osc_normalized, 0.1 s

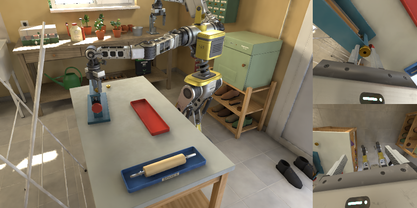R 436 31 412, 0 0 -100, 0 -100 0, 110. L 90 765 197, 0 0 -100, -98 -20 0, 31. Base. Camera -916 1178 720, 66 -55 -51, -64 -77 0

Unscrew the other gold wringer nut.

[0.000, 0.000, 0.000, 0.000, 0.000, 0.000, -1.00, 0.000, 0.000, 0.003, 0.000, 0.001, 0.324, 1.00, 0.000, 0.000, 0.000]
